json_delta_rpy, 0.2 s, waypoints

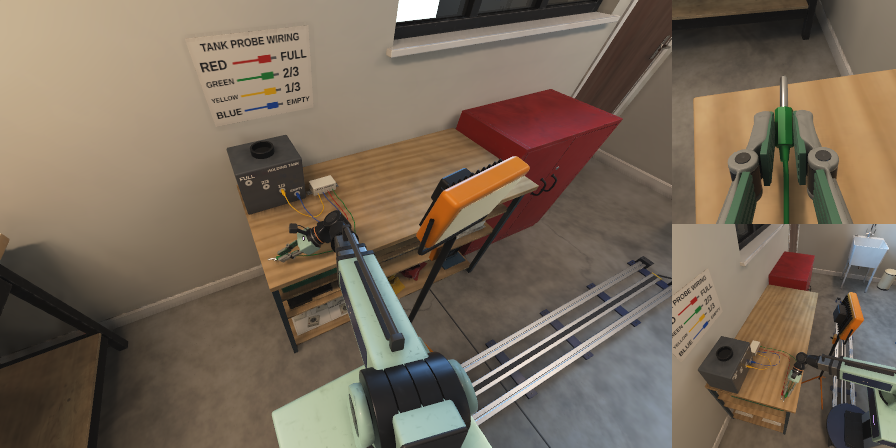R 598 79 854, 21 81 -54, 98 -19 10, 13. Base. Camera 27 137 1623, 61 -28 -74, -41 -91 0

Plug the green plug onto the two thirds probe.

{"arm": {"position": {"x": 14.4, "y": -1.4, "z": 19.9}, "rotation": {"roll": 3.3, "pitch": -4.2, "yaw": -11.6}, "grip": 0.00}, "base": {"forward": 0.0, "left": 0.2, "turn_left": 0.0}}
